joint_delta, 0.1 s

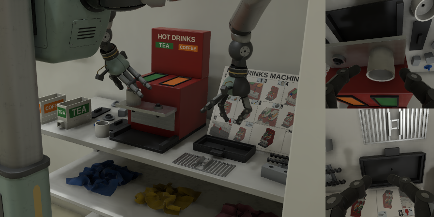R joints 99 48 -125 95 -60 5 43, 524 -320 148, -2 3 -100, -6 100 4, 25, tips 0 -22 145, 23 103 129, 0 21 146, -23 103 129. L joints 103 16 -123 132 -66 -38 103, 437 70 206, 47 -8 -88, 16 99 -1, 63, tips 0 41 145, 23 -102 129, 0 -39 147, -23 -102 129. Torso joints 838. Base. Camera -630 -861 576, 77 56 -30, 59 -81 2

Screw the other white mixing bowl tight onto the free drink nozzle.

R500498500499499500501499t500500500i500500500m500500500r500500500 L469523462530520464488505t500502500i500499500m500498500r500500500 B500500500
